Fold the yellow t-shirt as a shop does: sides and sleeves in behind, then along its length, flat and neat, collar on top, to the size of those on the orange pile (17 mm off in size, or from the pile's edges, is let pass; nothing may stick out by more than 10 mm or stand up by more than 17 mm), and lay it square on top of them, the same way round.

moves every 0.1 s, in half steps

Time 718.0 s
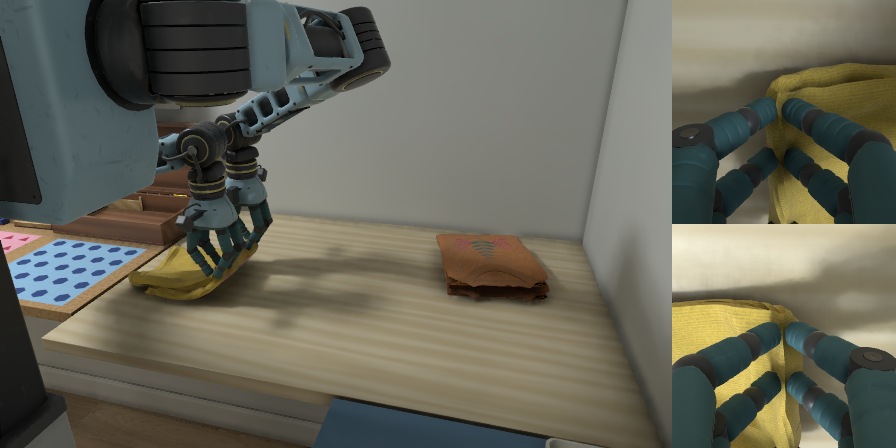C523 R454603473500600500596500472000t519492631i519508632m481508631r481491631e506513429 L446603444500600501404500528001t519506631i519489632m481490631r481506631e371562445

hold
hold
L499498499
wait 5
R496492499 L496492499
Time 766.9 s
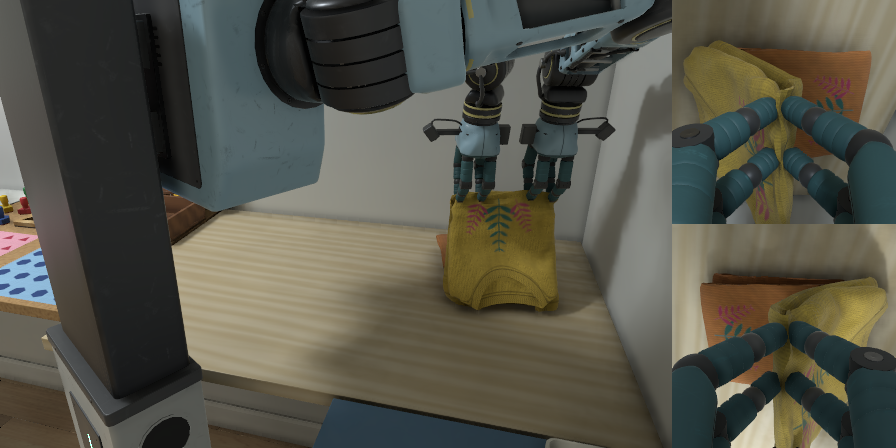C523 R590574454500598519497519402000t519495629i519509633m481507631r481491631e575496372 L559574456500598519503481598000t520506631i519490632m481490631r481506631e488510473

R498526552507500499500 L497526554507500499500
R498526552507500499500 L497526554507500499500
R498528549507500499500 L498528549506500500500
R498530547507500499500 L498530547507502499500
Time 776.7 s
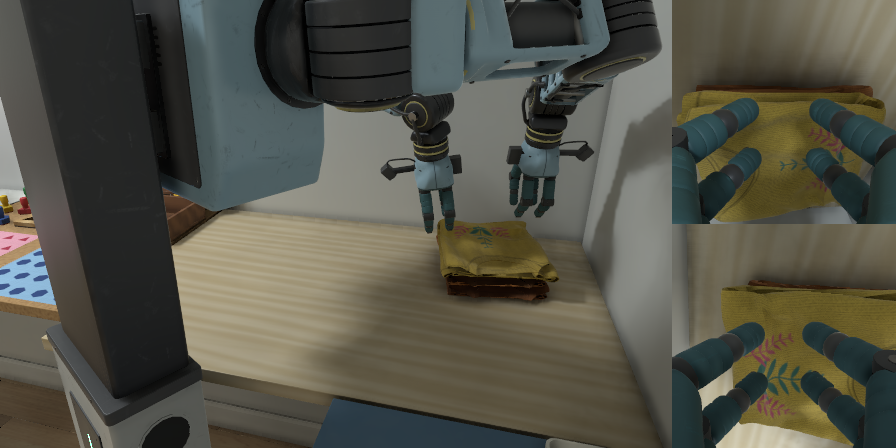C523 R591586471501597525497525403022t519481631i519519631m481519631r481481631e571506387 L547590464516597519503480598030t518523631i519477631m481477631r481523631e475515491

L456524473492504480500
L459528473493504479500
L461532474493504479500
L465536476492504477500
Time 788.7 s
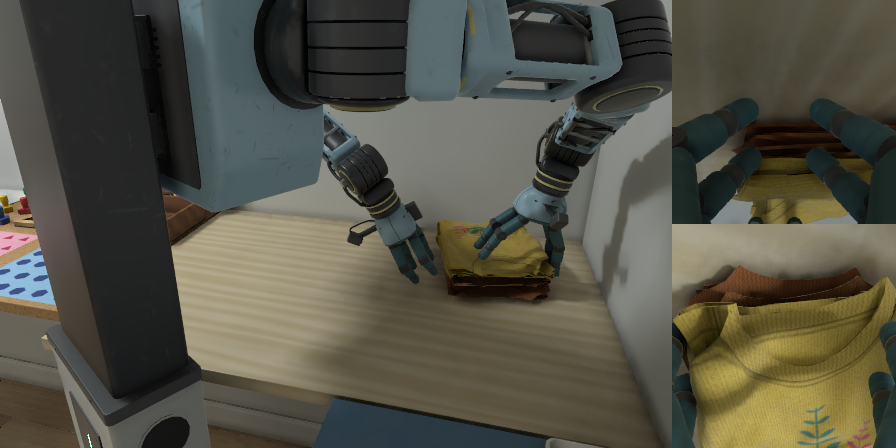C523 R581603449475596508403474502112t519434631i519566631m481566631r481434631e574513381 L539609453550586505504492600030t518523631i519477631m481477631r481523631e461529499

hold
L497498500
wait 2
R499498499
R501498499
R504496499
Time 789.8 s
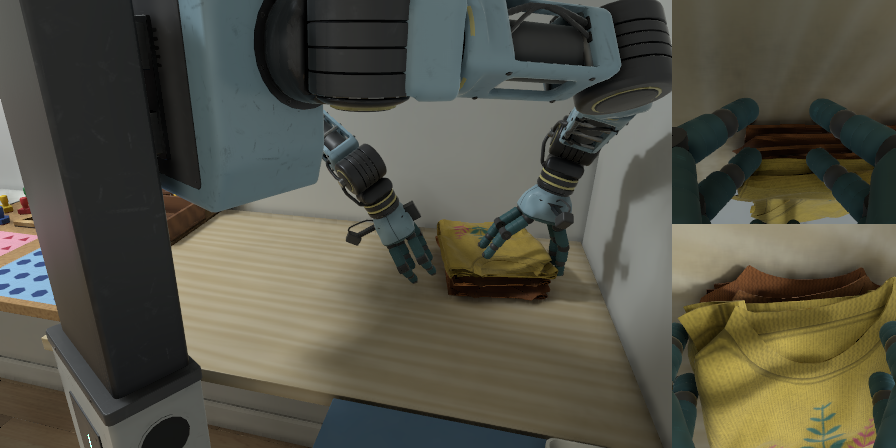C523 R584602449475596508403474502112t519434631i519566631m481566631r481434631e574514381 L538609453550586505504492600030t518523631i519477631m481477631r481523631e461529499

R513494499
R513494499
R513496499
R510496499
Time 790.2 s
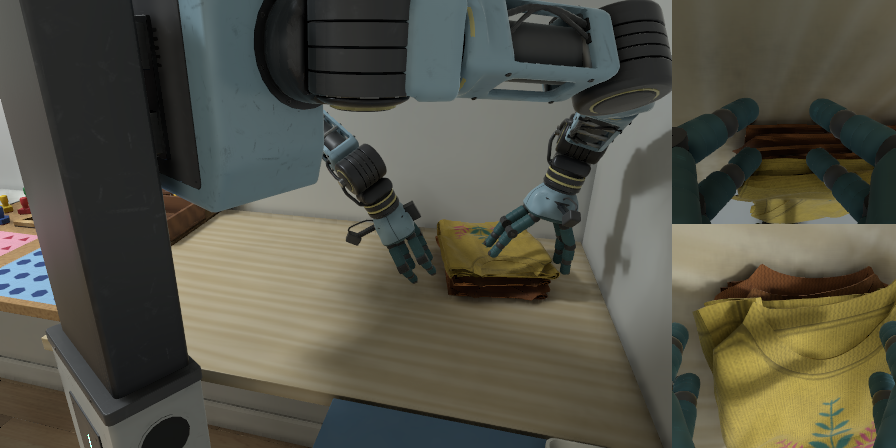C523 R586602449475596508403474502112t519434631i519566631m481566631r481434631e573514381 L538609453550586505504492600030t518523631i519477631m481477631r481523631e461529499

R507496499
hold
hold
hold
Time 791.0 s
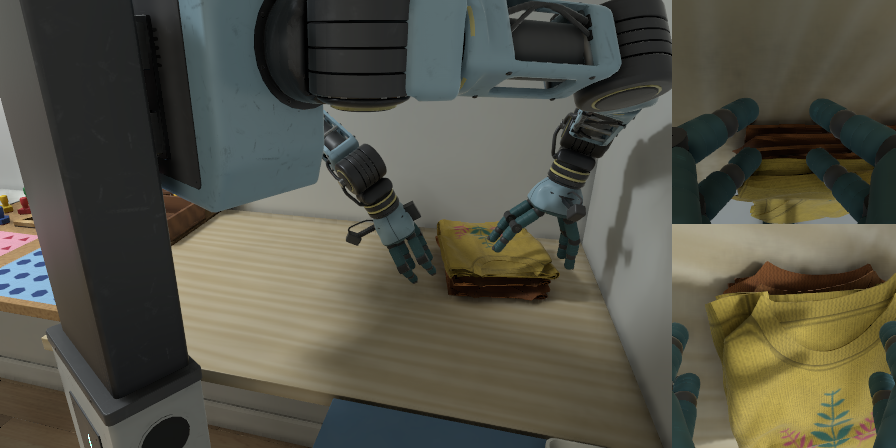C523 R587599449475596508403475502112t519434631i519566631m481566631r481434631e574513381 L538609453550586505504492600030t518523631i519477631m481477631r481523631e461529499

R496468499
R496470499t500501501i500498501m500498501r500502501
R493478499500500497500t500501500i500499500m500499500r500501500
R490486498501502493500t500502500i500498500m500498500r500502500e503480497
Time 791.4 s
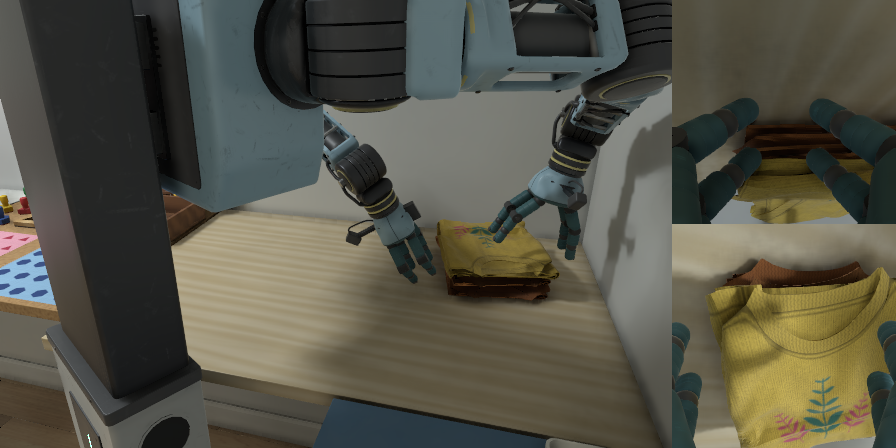C523 R587594449476597508403475502112t519435631i519565631m481565631r481435631e574510379 L538609453550586505504492600030t518523631i519477631m481477631r481523631e461529499

R486494500503502489500t500507502i500490503m500489503r500510503
R482498498504502484500t500504500i500496500m500496500r500504500
R476500498503502483500t500506502i500491503m500490503r500510503
R472500500504502482500t500515502i500476503m500476503r500524503
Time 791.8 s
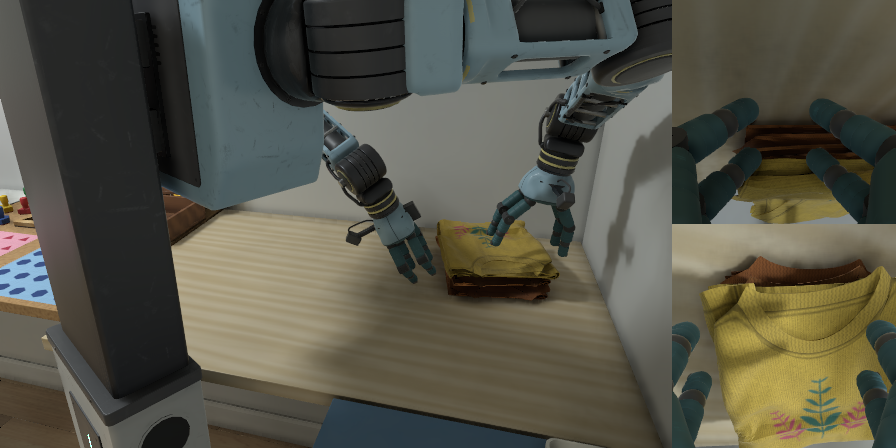C523 R584594449485598510401484503099t519442633i519557634m481556633r481443633e575506377 L538609453550586505504492600030t518523631i519477631m481477631r481523631e461529499

R469500500504502482500t500501498i500500498m500500498r500500498
R467502498504502482500t500497498m500505497r500495497
R467502498503502483500t500496497i500508496m500509496r500492496e500490494
R469502500503500486500t500505500i500495500m500495500r500505500e500498500
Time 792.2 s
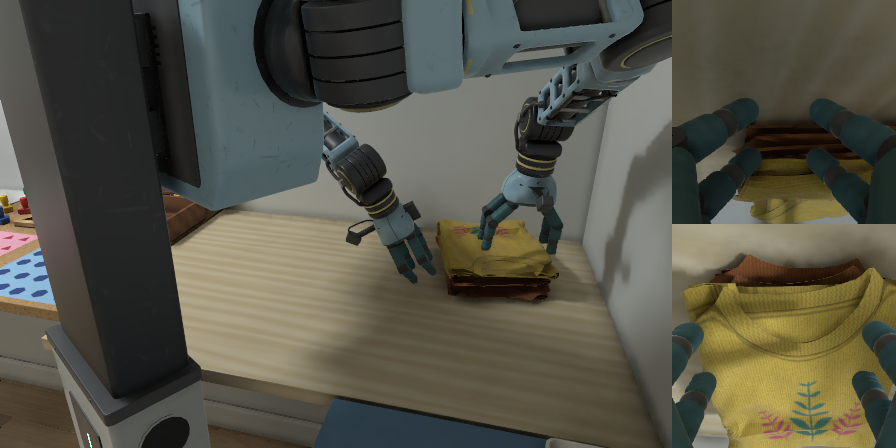C523 R580595449494599513400494503097t519443632i519556632m481555632r481445632e575502376 L538609453550586505504492600030t518523631i519477631m481477631r481523631e461529499

R473504501503500489500t500503499i500498499m500498499r500502499e501508496
R476506501503500492500t500507501i500489501m500489501r500511501e501510499
R480512500t500518500i500473499m500473499r500527499e500510503
R483514500t500506500i500494500m500494500r500506500
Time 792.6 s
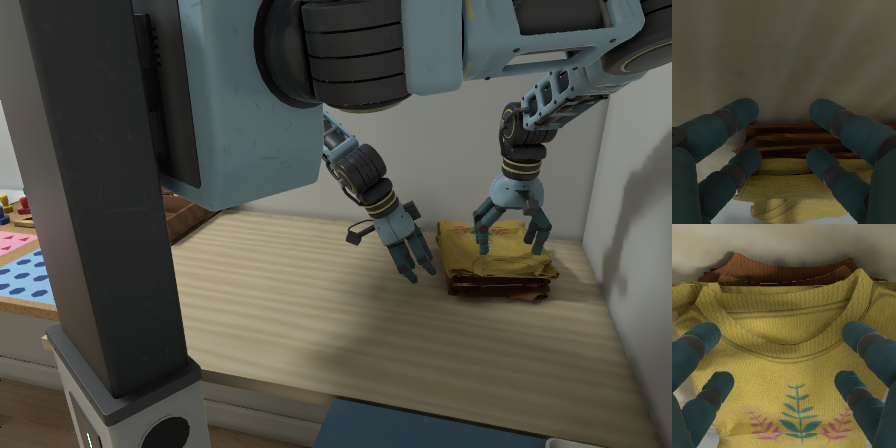C523 R576596450500599514400500504074t519454632i519543632m481543632r481457633e575503375 L538609453550586505504492600030t518523631i519477631m481477631r481523631e461529499

R484518498t500495499i500508498m500508498r500492498
R486516500i500514499m500515499r500485499
R490512498i500509499
hold
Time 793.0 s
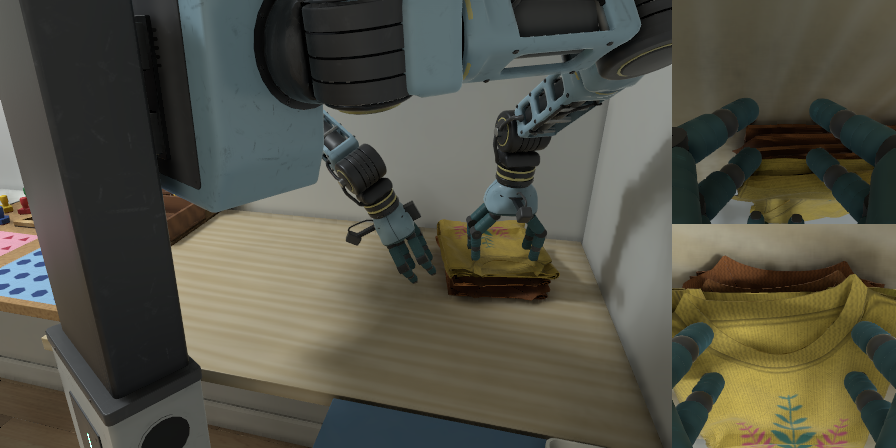C523 R574599450500599514400500504084t519449631i519549631m481549631r481451631e575504376 L538609453550586505504492600030t518523631i519477631m481477631r481523631e461529499

hold
hold
R499502499
R500508500e501518499
R500514500e501524499
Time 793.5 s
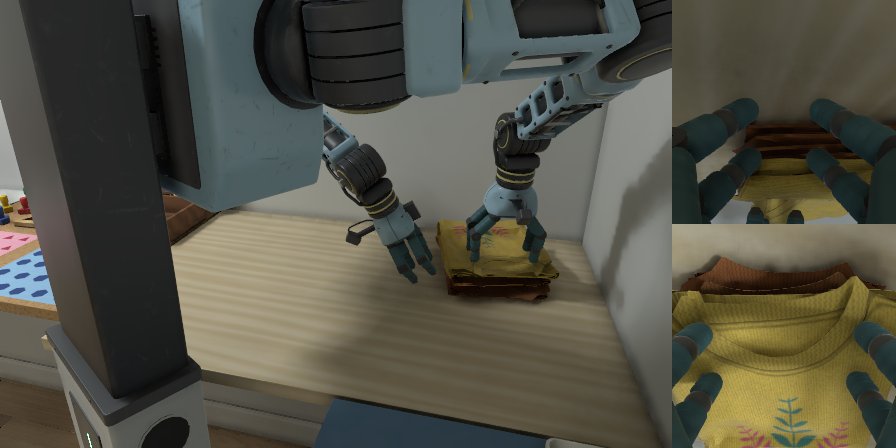C523 R574600450500599514400499504085t519449631i519550631m481551631r481449631e575505376 L538609453550586505504492600030t518523631i519477631m481477631r481523631e461529499

R500520500e501526499
R499522499e499520504
R499522499e499516507
R497518500e497512508
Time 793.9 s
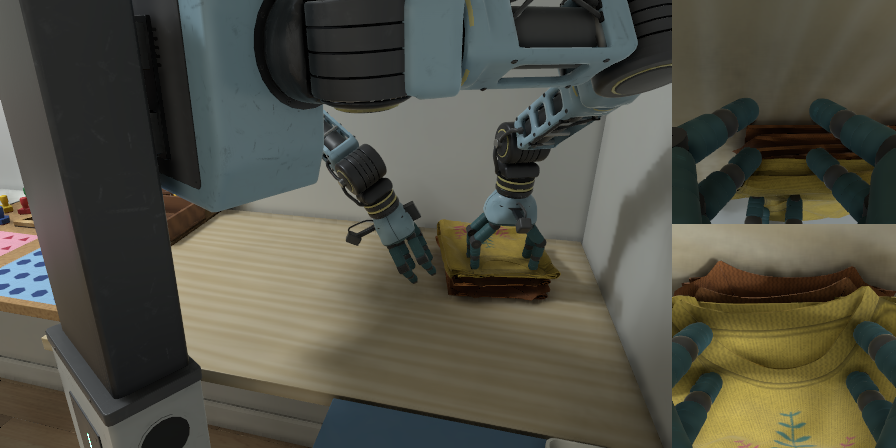C523 R574604450500599514400499504086t519449631i519551631m481551631r481449631e575508376 L538609453550586505504492600030t518523631i519477631m481477631r481523631e461529499

R496516499e499514504
R497514497
R499514499t500501500
R499514499
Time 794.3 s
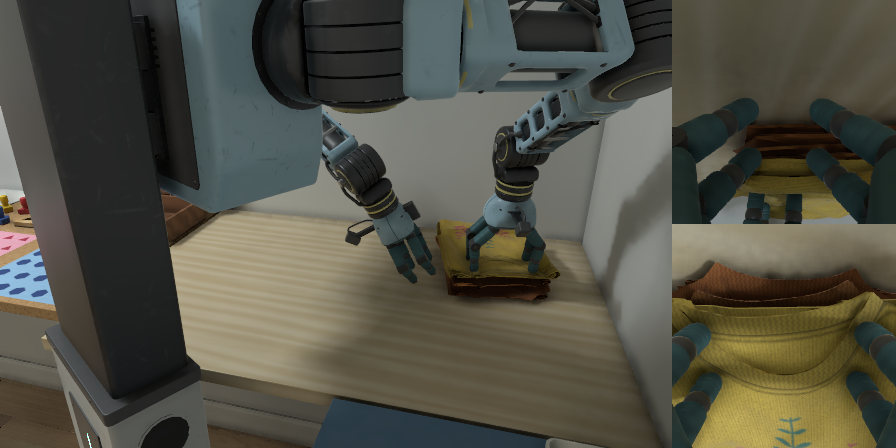C523 R574605450500599514400499504087t519448631i519551631m481551631r481449631e575510377 L538609453550586505504492600030t518523631i519477631m481477631r481523631e461529499

Ri500498501
Rt500510501i500485501m500487501r500513501
Rt500519500i500472499m500474499r500526499
Rt500524500i500465497m500467497r500533497
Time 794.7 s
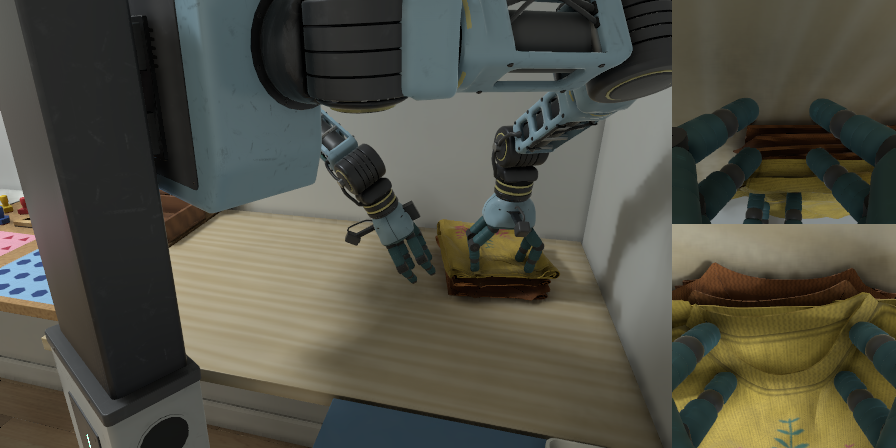C523 R574605450499599514400499504071t519458631i519545631m481538632r481465632e575510377 L538609453550586505504492600030t518523631i519477631m481477631r481523631e461529499

Rt500521498i500467496m500474495
Rt500516498i500472496m500483496r500514496
Rt500511498r500506498
R503512497501500496500t500502500i500493500m500502501r500496500
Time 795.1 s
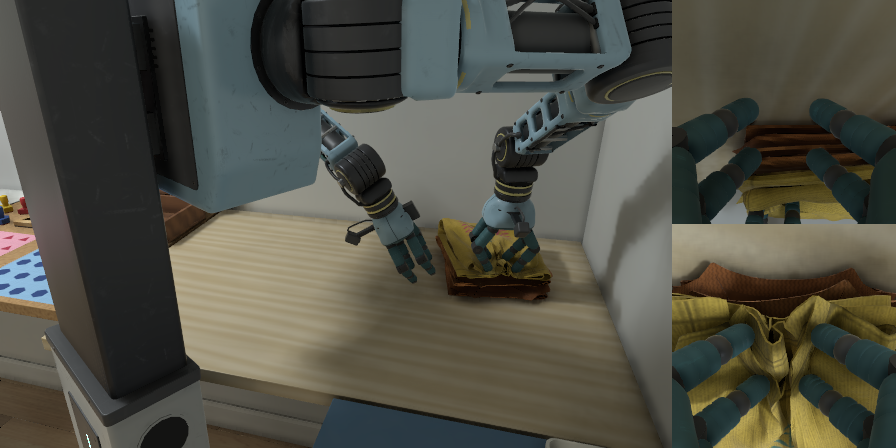C523 R574605450499599514400499504031t518475629i519523628m481517628r481483628e575510377 L538609453550586505504492600030t518523631i519477631m481477631r481523631e461529499

Rt500489502i500509503m500517503r500483503
Rt500482502i500520503m500525503r500475503
Rt500481502i500522503m500522502r500479502
Rt500484500i500525502m500519500
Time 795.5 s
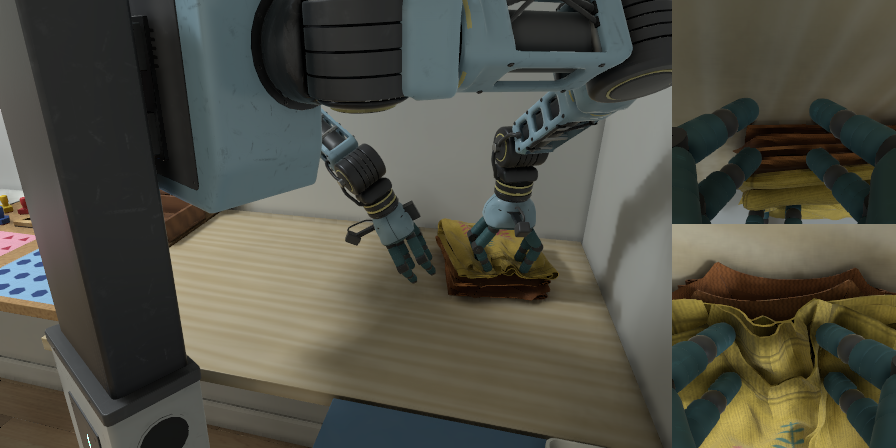C523 R575605450500599514400500504051t518461631i519528629m481537631r481461631e575510377 L538609453550586505504492600030t518523631i519477631m481477631r481523631e461529499

Rt500488499i500526501m500515499
Rt500491499i500527500m500513499
Ri500527500
Rt500497500i500527499
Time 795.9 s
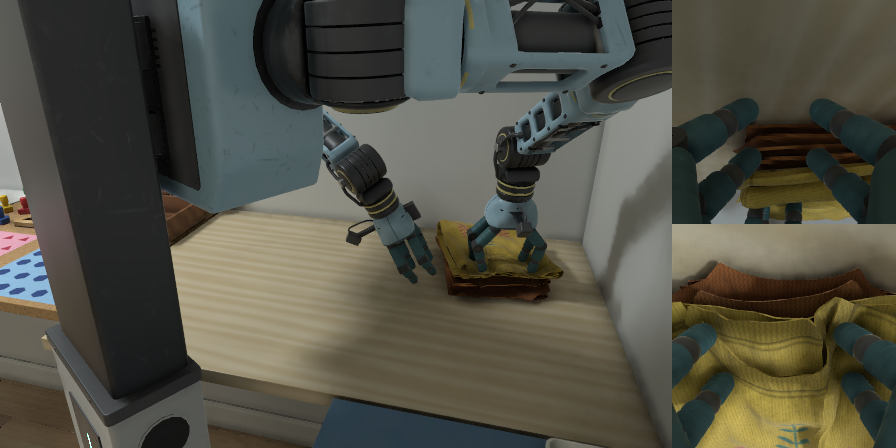C523 R575605450500599514400499504072t518451630i519539630m481548631r481458631e575510377 L538609453550586505504492600030t518523631i519477631m481477631r481523631e461529499

Rt500499501i500525499
Rt500501501i500508501m500501500r500502500
Rt500509501i500486500m500487501r500511499
Rt500518500i500469497m500472499r500524497
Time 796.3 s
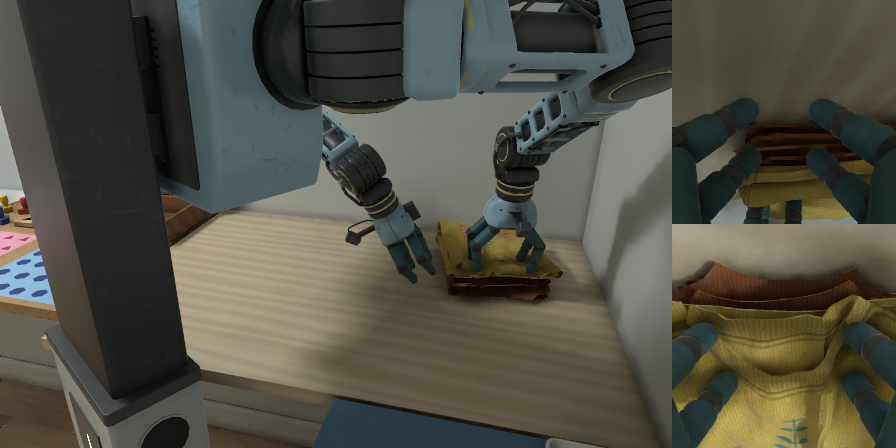C523 R574605450499599514400499504073t518454631i519543631m481544631r481463631e575510377 L538609453550586505504492600030t518523631i519477631m481477631r481523631e461529499

Rt500529497i500456490m500459493r500536491
Rt500526496
Rt500518496i500474493m500483495r500515495
R499508499t500511499i500492500m500496500r500504501
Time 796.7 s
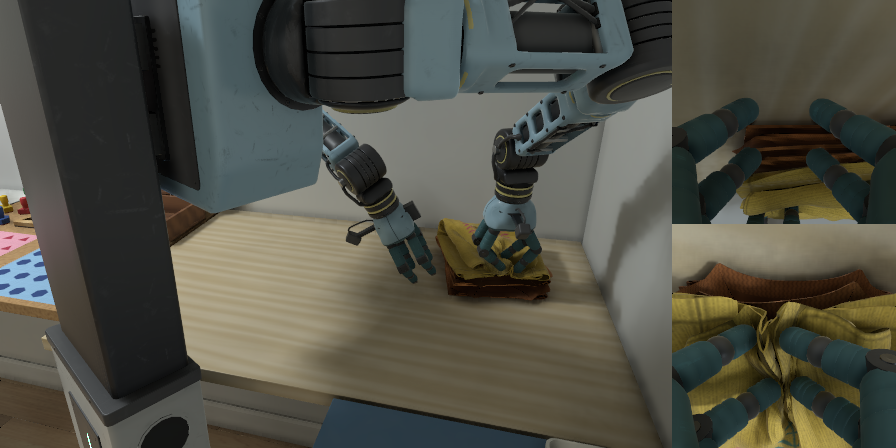C523 R575606450501599514400501504011t518477628i519504623m481512626r481491625e575510377 L539609453550586505504492600030t518523631i519477631m481477631r481523631e461529499

Rt500506501i500502504m500502502r500499503
Rt500503502i500505505m500504503r500496504
Rm500504502
Ri500504503m500504502r500496502
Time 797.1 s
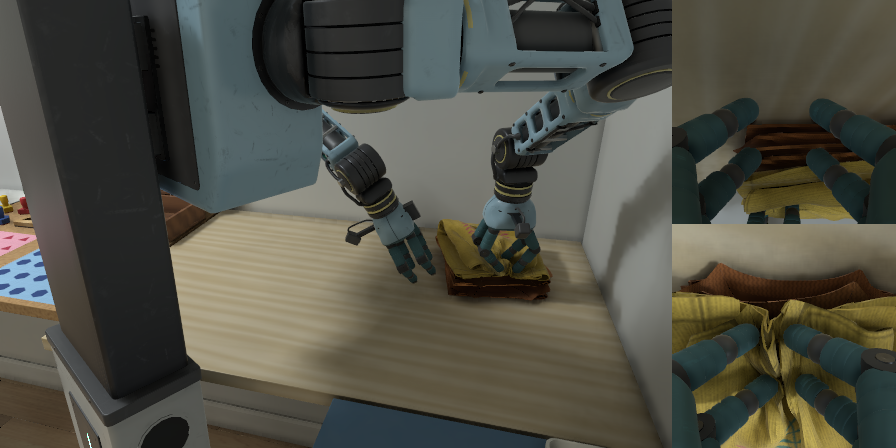C523 R575605450502599514400501504014t518478630i519508628m481516629r481488629e575510377 L538609453550586505504492600030t518523631i519477631m481477631r481523631e461529499

Rt500502500m500504501
Ri500504502m500503501r500497501
Rm500503501
Ri500504502r500497501
Rt500501501m500502501
Ri500505502m500502501
Rr500498501
Rt500499501i500508502m500504501r500496501
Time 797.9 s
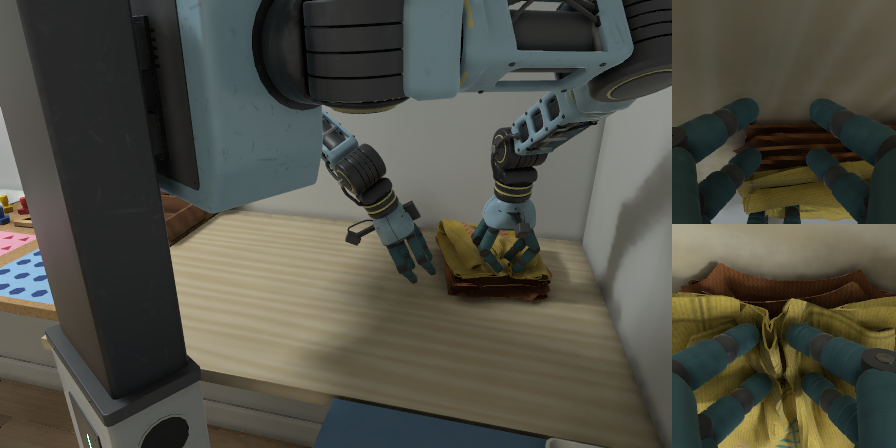C523 R575605450502599514400501504016t518477631i519509629m481520631r481484630e575510377 L538609453550586505504492600030t518523631i519477631m481477631r481523631e461529499

R496508499t500489501i500519503m500513501r500485502
R496506499t500479501i500532503m500523501r500474501
Rt500477500i500534501m500524500r500473500
R499504499t501478500i500533500m500522499
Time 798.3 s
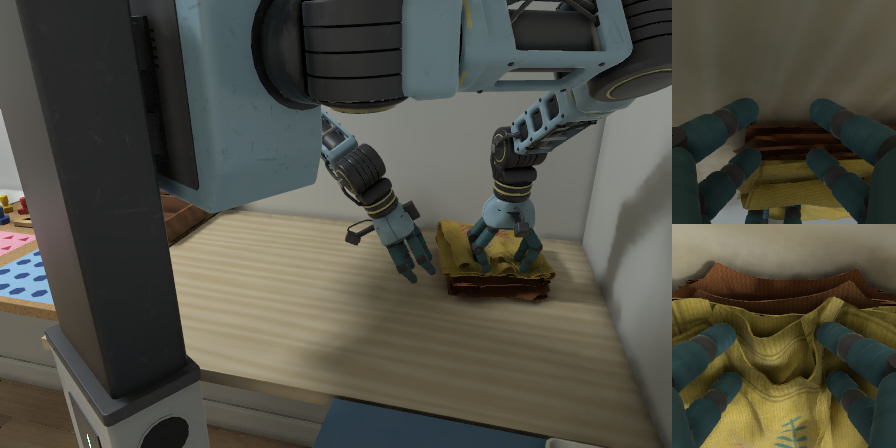C523 R574605450501599514400501504056t518460631i519531631m481540632r481460632e575510377 L538609453550586505504492600030t518523631i519477631m481477631r481523631e461529499

R499504499t501484499i500529498m500517498r500489499
R497502497t501488499i500525497m500512498r500493499
R497500497i500519497m500508498
R499498499m500504499
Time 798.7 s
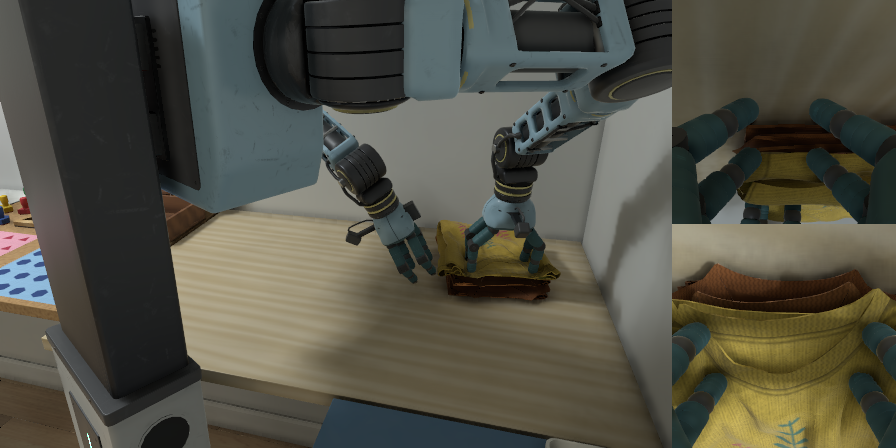C523 R574605450501599514400500504094t519447630i519557629m481553630r481452631e575510377 L538609453550586505504492600030t518523631i519477631m481477631r481523631e461529499

Rt500506501i500489502m500491502r500508501
R497496500t500518501i500469502m500474501r500524499
Rt500528499i500454497m500459496r500538494
R497496500t500528496i500457491m500461491r500537490
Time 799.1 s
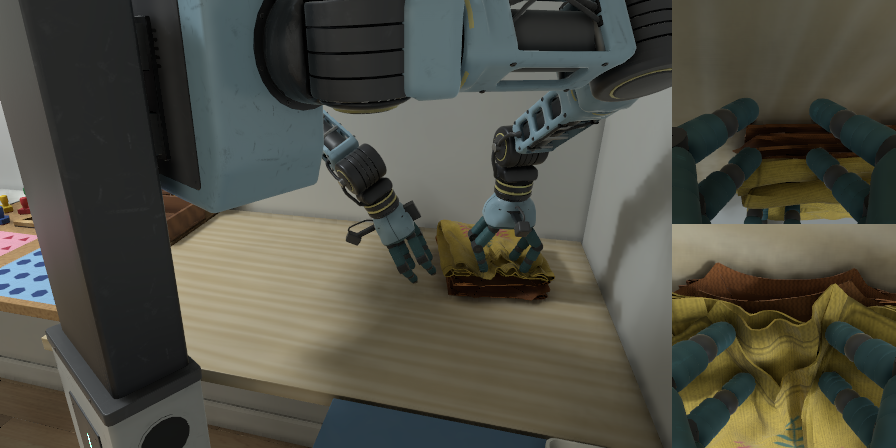C523 R574605450501599514400500504041t519468631i519525630m481524630r481479629e575509377 L538609453550586505504492600030t518523631i519477631m481477631r481523631e461529499

Rt500522495i500471491m500474492r500524492
R499496499t500513498i500487497m500489497r500510498
Rt500506500i500499502m500499502r500501502
Rt500501502i500504504m500501503r500499503
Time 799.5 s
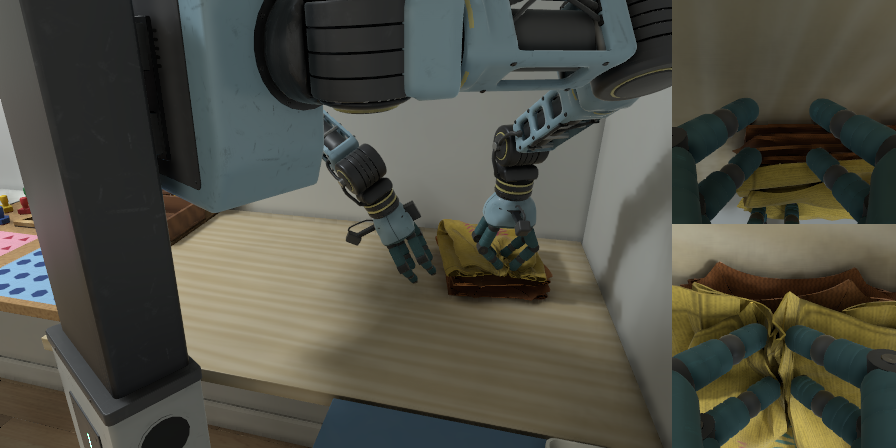C523 R574604450501599514400500504010t519483628i519509626m481512627r481491627e575509376 L538609453550586505504492600030t518523631i519477631m481477631r481523631e461529499

Ri500504503m500502502r500498502
R497498500i500504502r500497502
Rt500500501i500503502m500502501r500498502
Rt500499501i500503502m500502502r500497502
Rm500502502
hold
hold
Ri500501500m500501500
Rr500499501
R499500499
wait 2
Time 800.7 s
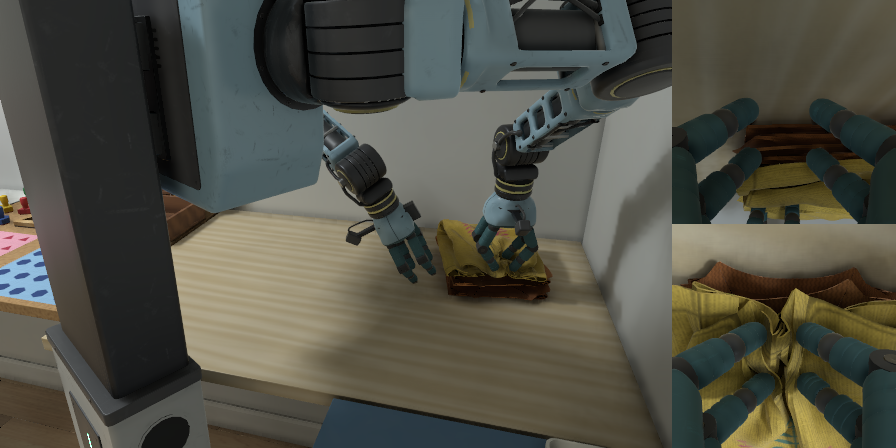C523 R574604450501599514400500504017t519482630i519515630m481516631r481486631e575509376 L538609453550586505504492600030t518523631i519477631m481477631r481523631e461529499

R497500500
hold
Rt500497501i500504501m500504501r500496501
R500498500t500484502i500517503m500516502r500483502
Rt500471501i500531502m500530501r500468501
Rt500471500i500532500m500531500r500466500
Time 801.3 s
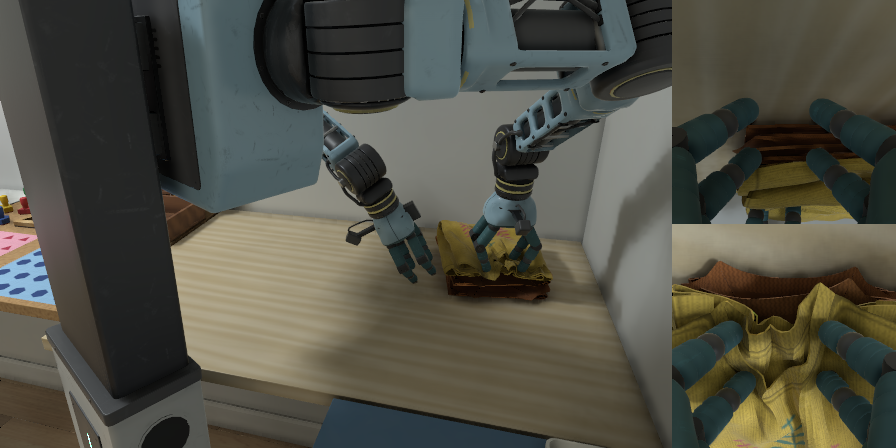C523 R575604450501599514400500504057t519461633i519535633m481536633r481467633e575509376 L538609453550586505504492600030t518523631i519477631m481477631r481523631e461529499

R499498499t499476498i500525498r500470497
R499498499t499488498i500518497r500478496
Rt500497499i500512497m500505499r500485496
Rt500502500i500508497r500490497
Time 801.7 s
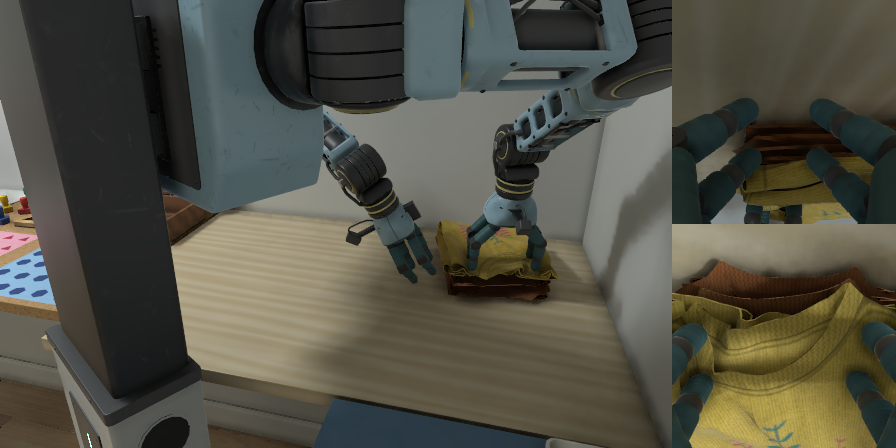C523 R575604450501599514400500504094t518446631i519556630m481551632r481442630e575509376 L538609453550586505504492600030t518523631i519477631m481477631r481523631e461529499

Rt500504501i500495501m500497500r500506501
Rt500508501i500484502m500489501r500517503
Rt500510501i500480503m500485501r500521503
Rt500506500i500487501m500490500r500514501
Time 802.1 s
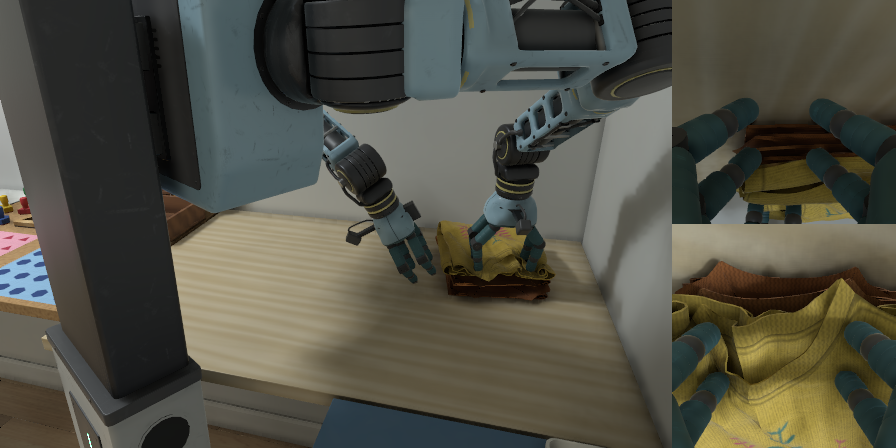C523 R575604450501599514400500504071t518455632i519542632m481541632r481457632e575509376 L538609453550586505504492600030t518523631i519477631m481477631r481523631e461529499

R497498500t500504500
Rt500504499i500497499m500498499r500504499
hold
Rt500503499i500498499m500499499
R499498499t500503500i500498500m500498500r500502500
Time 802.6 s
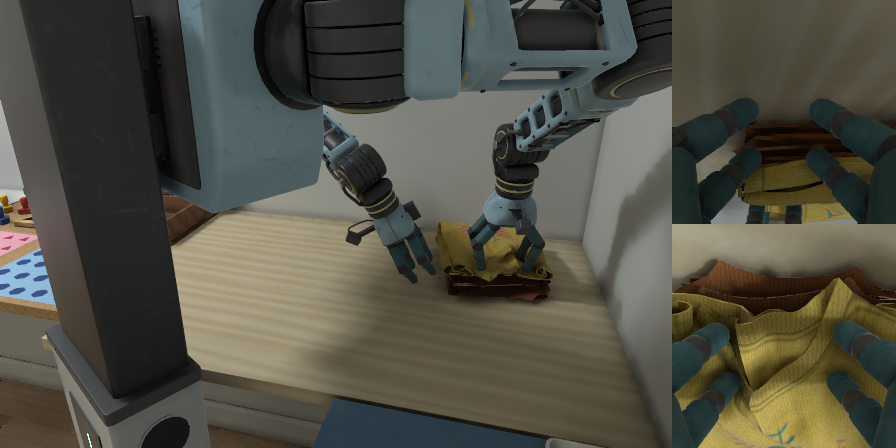C523 R575604450501599514400500504061t518460631i519537631m481537631r481462631e575509376 L538609453550586505504492600030t518523631i519477631m481477631r481523631e461529499

Ri500498500m500498500r500502500
Rt500502500
Rt500502500r500502500
Ri500499500m500499500
hold
Rt500501500i500499500m500499500
Rr500501500
Ri500499500m500499500
Rt500501500r500502500
Ri500499500
Rm500499500
Ri500499500
Rt500501500
Ri500499500
Rm500499500
R497496500i500499500r500501500
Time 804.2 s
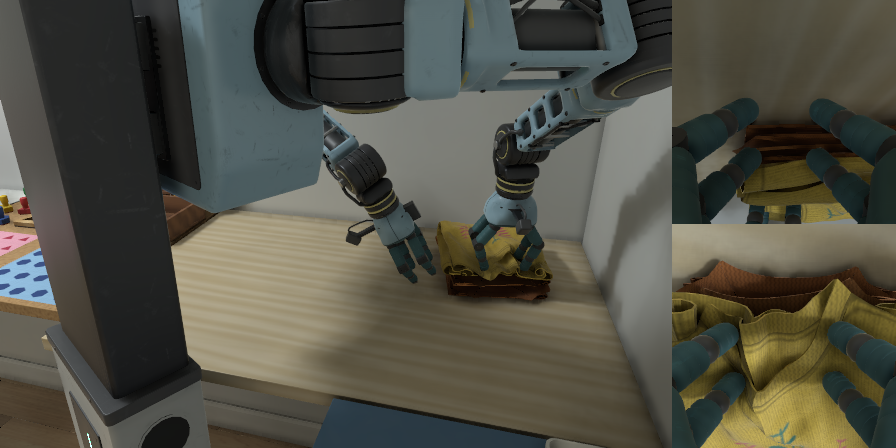C523 R575604450501599514400500504054t518465631i519534631m481534631r481465631e575509376 L538609453550586505504492600030t518523631i519477631m481477631r481523631e461529499

R496494499
R496490499i500499500
R499486499t500501500m500499500r500501500
R499480499
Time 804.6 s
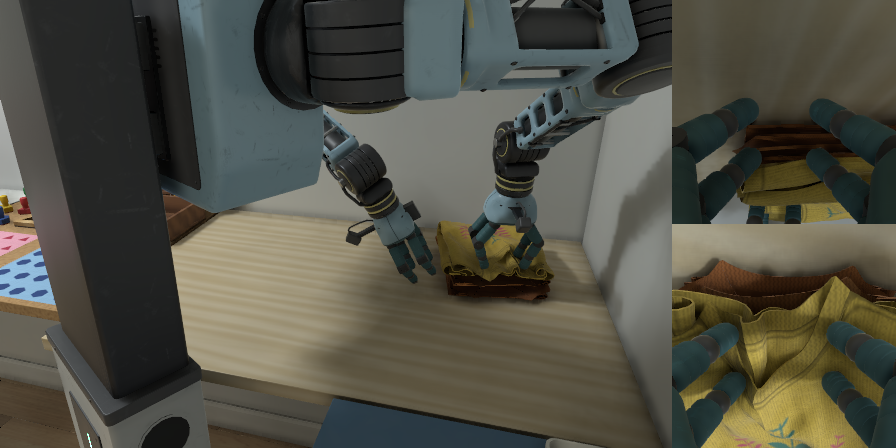C523 R575603450501599514400500504053t518465631i519534631m481534631r481466631e575508376 L538609453550586505504492600030t518523631i519477631m481477631r481523631e461529499

R499476499i500499500r500501500
R497472500t500496500i500505500m500506500r500495500
R499468499t500484500i500517500m500518500r500483500
R497466497t500483500i500518500m500518500r500482500
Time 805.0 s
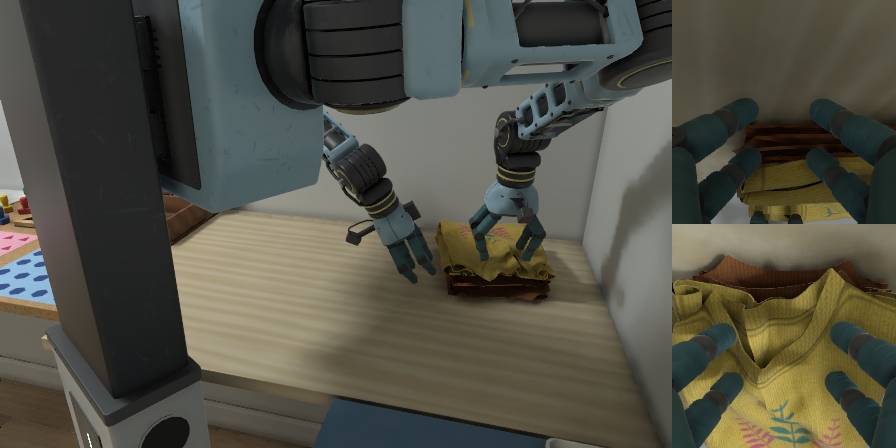C523 R575598450501599514400500504063t518460631i519539632m481539632r481461632e575506374 L538609453550586505504492600030t518523631i519477631m481477631r481523631e461529499

R499462496
R497460497m500506499
R497460497
R497462497
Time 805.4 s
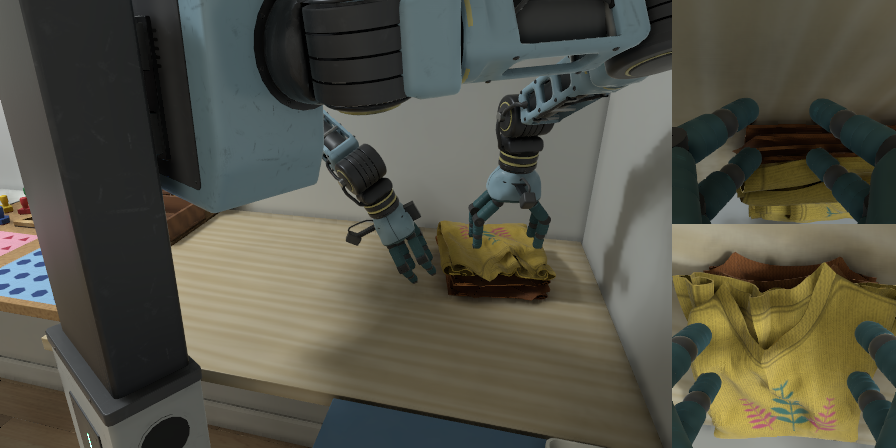C523 R575592449501599514400500504087t518448631i519552632m481552631r481448631e576503372 L538609453550586505504492600030t518523631i519477631m481477631r481523631e461529499

R496466496
R496470496
R499476496
R499484496
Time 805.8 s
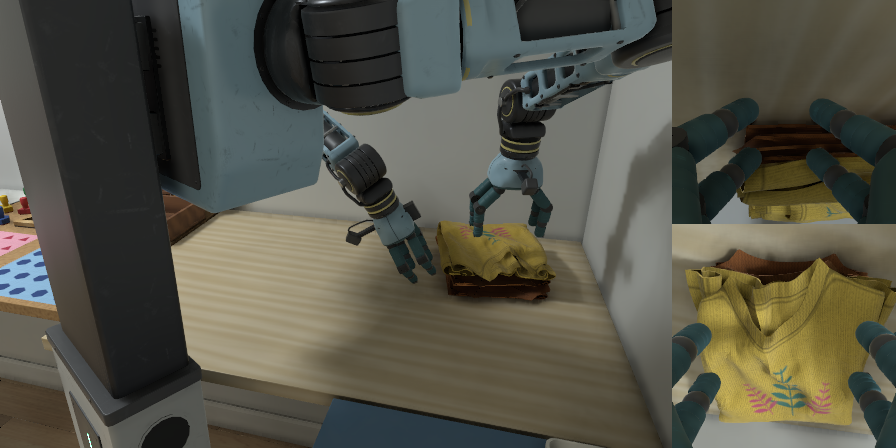C523 R575586449501599514400500504088t518448631i519552631m481552631r481448631e576501370 L538609453550586505504492600030t518523631i519477631m481477631r481523631e461529499

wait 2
R497498500
hold
R497498500
hold
Rt500494500i500506500m500506500r500494500
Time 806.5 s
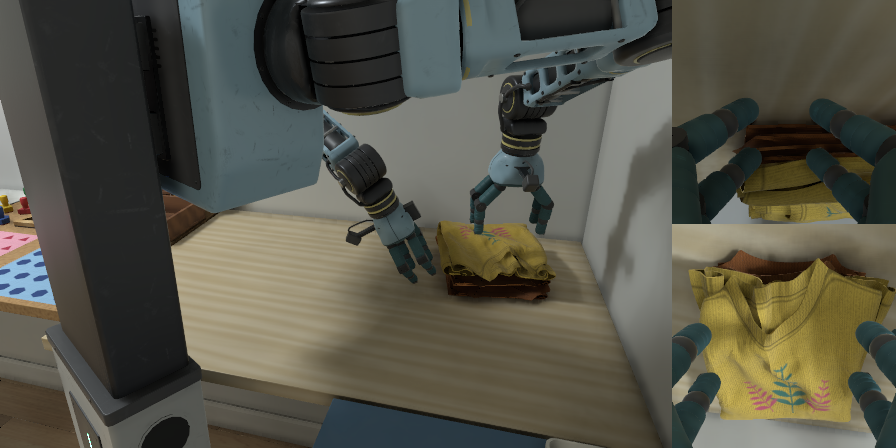C523 R575585448501599514400500504088t518448631i519552631m481552631r481448631e576501370 L538609453550586505504492600030t518523631i519477631m481477631r481523631e461529499

R500498500500500503500t500487500i500514499m500514500r500486499
R501498501499500504500t500487500r500487500
R506500503497500506500i500509500
R506500503499498507500r500497500
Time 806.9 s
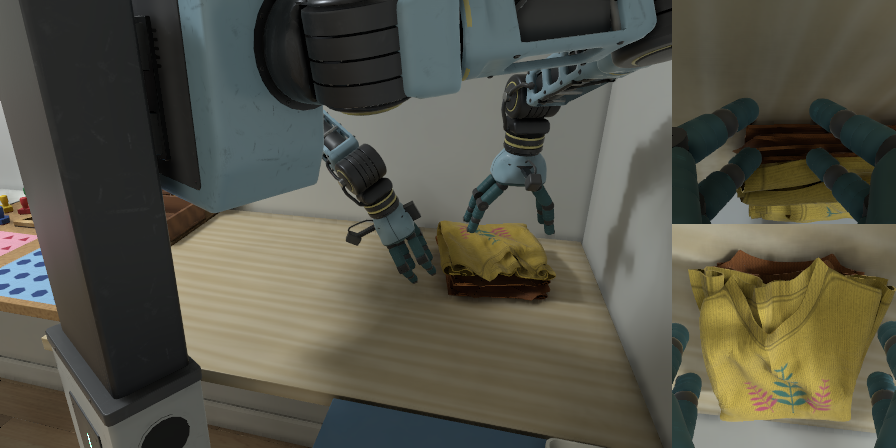C523 R575585449498599513400498504112t518434631i519566631m481566631r481434631e576501370 L538609453550586505504492600030t518523631i519477631m481477631r481523631e461529499

R508502503499498507500i500501500
R508502503499500507500
R511504503497500508500
R513506504497500511500
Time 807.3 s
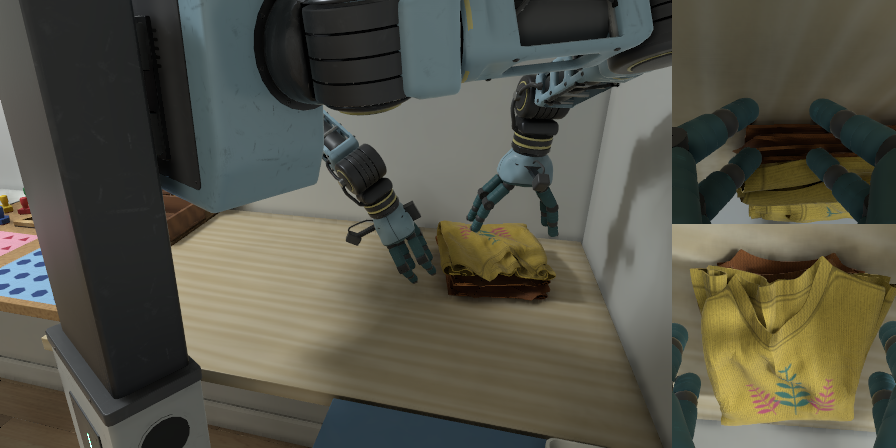C523 R577586449493599512400493503112t518433631i519566631m481566631r481434631e576503371 L538609453550586505504492600030t518523631i519477631m481477631r481523631e461529499

R513508504497498511500
R514510506497498514500
R517514506497498514500
R520516506496498516500
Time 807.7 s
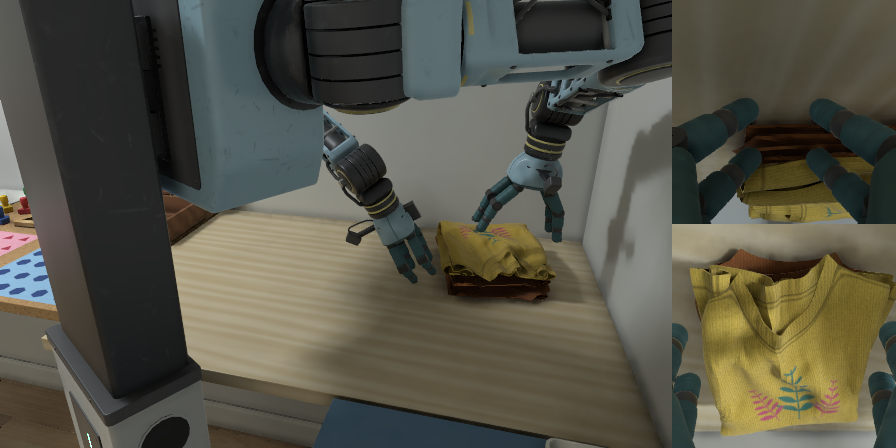C523 R580588450484598510401484502112t518433631i519566631m481566631r481434631e576506374 L538609453550586505504492600030t518523631i519477631m481477631r481523631e461529499

R520518506496498516500
R521520507497498514500
R521524507498500516500
R521528507500500514500
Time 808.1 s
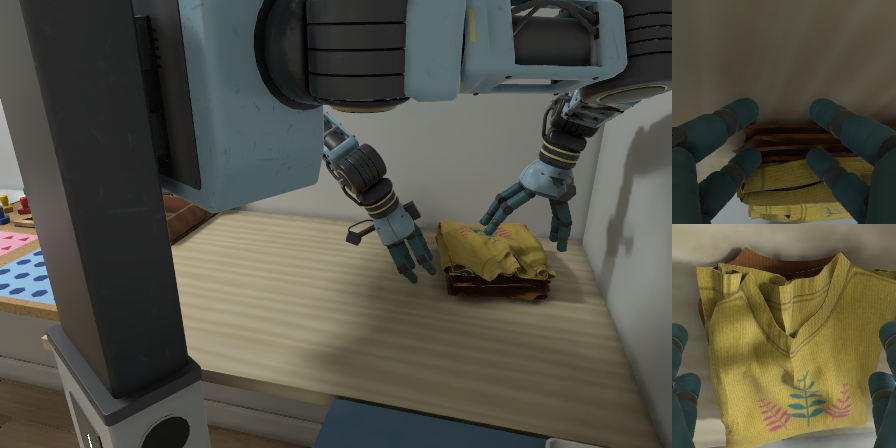C523 R584592452474596508403474502112t518433631i519566631m481566631r481434631e574511378 L538609453550586505504492600030t518523631i519477631m481477631r481523631e461529499

R521530507500500514500
R520532506501500513500
R511532503501498510500
R504530501501500507500
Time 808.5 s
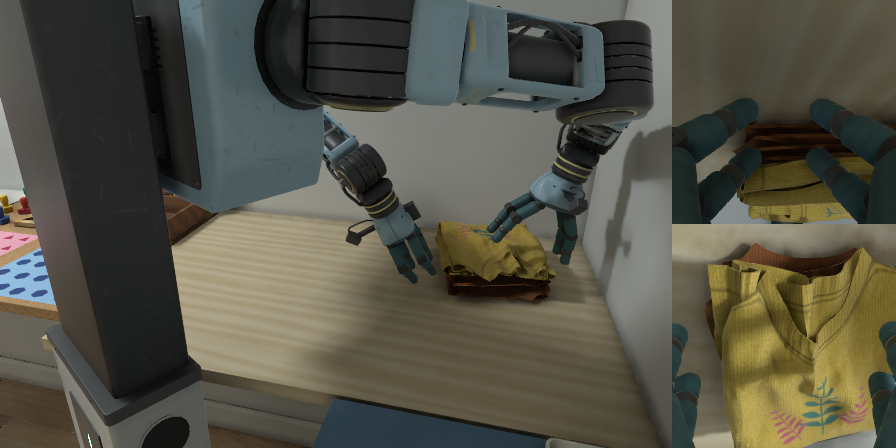C523 R587598453467594508406466501112t518433631i519566631m481566631r481434631e572518384 L538609453550586505504492600030t518523631i519477631m481477631r481523631e461529499

R500528500
R499524501500500500500
R499520501
R496520501
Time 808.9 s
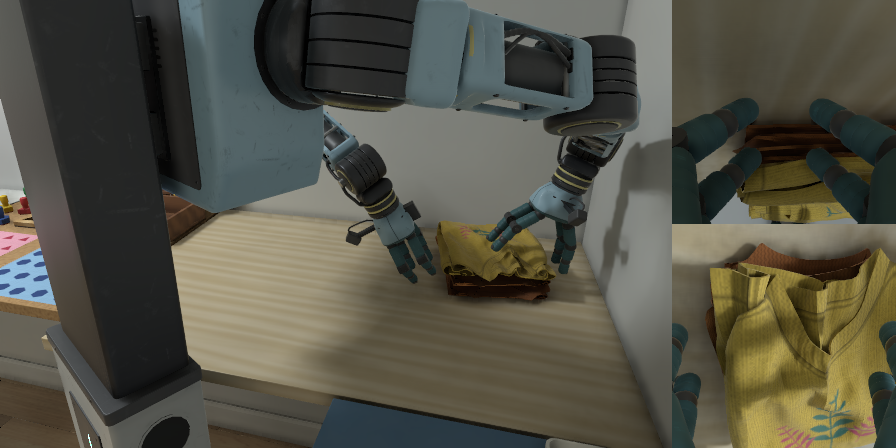C523 R587602453466594508406466501112t518433631i519566631m481566631r481434631e570522387 L538609453550586505504492600030t518523631i519477631m481477631r481523631e461529499

R497518500
R496514499
R494510497
R490506498
